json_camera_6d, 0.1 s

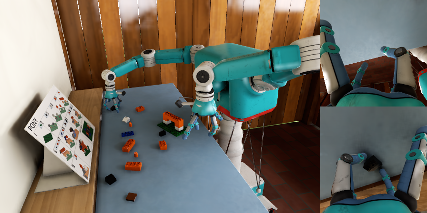R -301 7 1506, 5 90 43, -88 24 -40, 46, tips 0 -29 123, 96 0 109, 0 30 123, -95 0 110. L 157 86 845, 5 90 43, -63 -30 72, 46, tips 0 30 123, 96 0 109, 0 -29 123, -96 0 109. Base. Camera 651, -5 -90 -43
{"right": {"position": [-0.301, 0.007, 1.506], "rotation": [0.465, 0.363, -0.807, -0.884, 0.243, -0.400], "gripper": 0.046, "thumb": [0.000, -0.029, 0.123], "index": [0.096, 0.000, 0.109], "middle": [0.000, 0.030, 0.123], "ring": [-0.095, 0.000, 0.110]}, "left": {"position": [0.157, 0.086, 0.845], "rotation": [-0.777, 0.305, -0.551, -0.628, -0.304, 0.717], "gripper": 0.046, "thumb": [0.000, 0.030, 0.123], "index": [0.096, 0.000, 0.109], "middle": [0.000, -0.029, 0.123], "ring": [-0.096, 0.000, 0.109]}, "base": [0.000, 0.000, 0.000]}

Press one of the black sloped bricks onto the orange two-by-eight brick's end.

{"right": {"position": [-0.302, 0.007, 1.507], "rotation": [0.465, 0.363, -0.807, -0.884, 0.243, -0.400], "gripper": 0.046, "thumb": [0.000, -0.029, 0.123], "index": [0.097, 0.000, 0.108], "middle": [0.000, 0.030, 0.123], "ring": [-0.097, 0.000, 0.108]}, "left": {"position": [0.157, 0.086, 0.845], "rotation": [-0.777, 0.305, -0.551, -0.628, -0.304, 0.717], "gripper": 0.046, "thumb": [0.000, 0.030, 0.124], "index": [0.095, 0.000, 0.109], "middle": [0.000, -0.029, 0.123], "ring": [-0.096, 0.000, 0.109]}, "base": [0.000, 0.000, 0.000]}
